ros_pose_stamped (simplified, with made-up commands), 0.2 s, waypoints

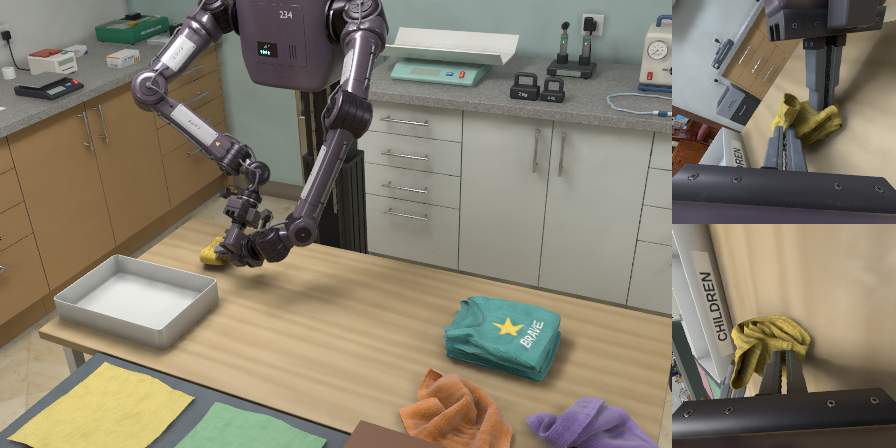R 402 -30 29, 71 -2 -71, -71 2 -71, 5. L 467 -10 58, -16 -91 -38, -50 40 -77, 2. Base. Camera 1709 1064 985, -76 -45 -47, -48 88 -5
right_pose: {position: {x: 0.4023, y: -0.0305, z: 0.0286}, orientation: {x: -0.645, y: 0.661, z: -0.274, w: 0.268}}
right_gripper: {position: 0.0054}
left_pose: {position: {x: 0.4666, y: -0.0104, z: 0.0576}, orientation: {x: 0.175, y: -0.811, z: 0.518, w: 0.208}}
left_gripper: {position: 0.0023}
base: {forward: 0.0000, left: 0.0000, turn_left: 0.000}

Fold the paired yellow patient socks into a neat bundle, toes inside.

right_pose: {position: {x: 0.4025, y: -0.0307, z: 0.0284}, orientation: {x: -0.645, y: 0.661, z: -0.274, w: 0.268}}
right_gripper: {position: 0.0077}
left_pose: {position: {x: 0.4624, y: -0.0094, z: 0.0565}, orientation: {x: 0.115, y: -0.821, z: 0.529, w: 0.182}}
left_gripper: {position: 0.0029}
base: {forward: 0.0001, left: 0.0000, turn_left: 0.000}
